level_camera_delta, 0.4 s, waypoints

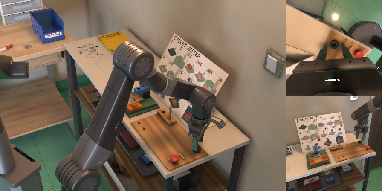R 226 1082 1141, 0 100 0, -50 0 -87, 47. Base. Camera 1136, 0 59 81, 100 0 0

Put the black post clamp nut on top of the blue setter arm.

R498528501 B500500500
